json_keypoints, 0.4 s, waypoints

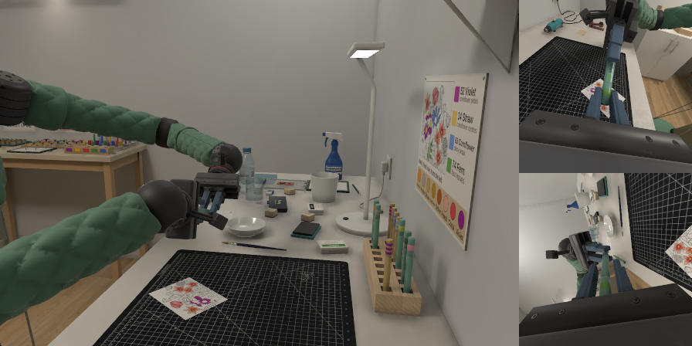R 714 45 183, -2 94 -34, 1 -34 -94, 28. L 712 112 159, 2 -91 -42, -100 -2 0, 15. Base. Camera 997 -750 457, -18 96 -22, 98 19 0
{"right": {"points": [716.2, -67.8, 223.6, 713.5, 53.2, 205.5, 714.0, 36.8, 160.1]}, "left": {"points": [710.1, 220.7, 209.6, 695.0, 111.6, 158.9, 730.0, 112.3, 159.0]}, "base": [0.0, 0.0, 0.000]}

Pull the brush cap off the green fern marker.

{"right": {"points": [715.6, -68.0, 223.1, 713.2, 48.3, 191.9, 713.3, 41.4, 172.9]}, "left": {"points": [710.2, 220.9, 209.5, 702.5, 111.9, 158.8, 722.7, 112.4, 158.9]}}
